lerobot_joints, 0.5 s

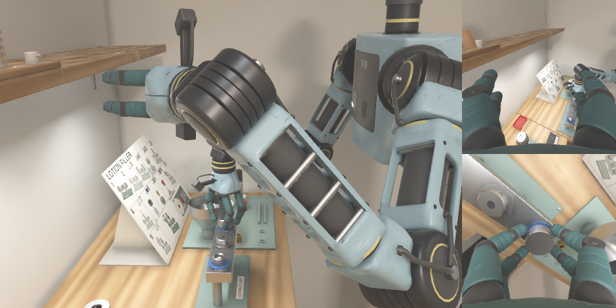R joints 19 12 -34 103 21 -112 87, 420 -104 138, 0 -1 -100, 66 -75 1, 31, tips 19 -24 130, 19 24 130, -19 24 131, -19 -24 130. L joints 17 41 31 108 -67 86 -134, 461 310 532, 48 -87 -10, -88 -48 -9, 112, tips 19 66 131, 19 -66 131, -19 -66 131, -19 66 131. Torso joints 829. Base. Camera 323 864 619, 8 -95 -30, -100 -7 -3
{"right_j1.pos": 19.1, "right_j2.pos": 11.6, "right_j3.pos": -33.5, "right_j4.pos": 103.4, "right_j5.pos": 20.9, "right_j6.pos": -112.2, "right_j7.pos": 87.0, "right_grip.pos": 28, "right_thumb_x.pos": 19.0, "right_thumb_y.pos": -23.7, "right_thumb_z.pos": 130.3, "right_index_x.pos": 18.6, "right_index_y.pos": 23.9, "right_index_z.pos": 130.2, "right_middle_x.pos": -18.6, "right_middle_y.pos": 23.9, "right_middle_z.pos": 130.5, "right_ring_x.pos": -18.6, "right_ring_y.pos": -23.8, "right_ring_z.pos": 130.5, "left_j1.pos": 17.3, "left_j2.pos": 41.2, "left_j3.pos": 30.9, "left_j4.pos": 107.5, "left_j5.pos": -67.1, "left_j6.pos": 85.8, "left_j7.pos": -134.0, "left_grip.pos": 100, "left_thumb_x.pos": 18.6, "left_thumb_y.pos": 66.1, "left_thumb_z.pos": 131.0, "left_index_x.pos": 18.6, "left_index_y.pos": -66.1, "left_index_z.pos": 131.0, "left_middle_x.pos": -18.6, "left_middle_y.pos": -66.1, "left_middle_z.pos": 131.0, "left_ring_x.pos": -18.6, "left_ring_y.pos": 66.2, "left_ring_z.pos": 131.0, "t1.pos": 829.4, "forward.pos": 0.0, "left.pos": 0.0, "turn_left.pos": 0.0}

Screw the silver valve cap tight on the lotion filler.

{"right_j1.pos": 29.1, "right_j2.pos": 23.0, "right_j3.pos": -46.7, "right_j4.pos": 103.4, "right_j5.pos": 37.3, "right_j6.pos": -105.5, "right_j7.pos": 31.4, "right_grip.pos": 30, "right_thumb_x.pos": 19.0, "right_thumb_y.pos": -25.3, "right_thumb_z.pos": 131.0, "right_index_x.pos": 18.6, "right_index_y.pos": 24.6, "right_index_z.pos": 131.2, "right_middle_x.pos": -18.6, "right_middle_y.pos": 24.1, "right_middle_z.pos": 130.5, "right_ring_x.pos": -18.6, "right_ring_y.pos": -25.2, "right_ring_z.pos": 131.5, "left_j1.pos": 17.4, "left_j2.pos": 41.3, "left_j3.pos": 30.8, "left_j4.pos": 107.5, "left_j5.pos": -67.1, "left_j6.pos": 85.8, "left_j7.pos": -134.0, "left_grip.pos": 100, "left_thumb_x.pos": 18.6, "left_thumb_y.pos": 66.1, "left_thumb_z.pos": 131.0, "left_index_x.pos": 18.6, "left_index_y.pos": -66.2, "left_index_z.pos": 131.0, "left_middle_x.pos": -18.6, "left_middle_y.pos": -66.2, "left_middle_z.pos": 131.0, "left_ring_x.pos": -18.6, "left_ring_y.pos": 66.2, "left_ring_z.pos": 131.0, "t1.pos": 829.0, "forward.pos": -0.1, "left.pos": 0.0, "turn_left.pos": 0.0}
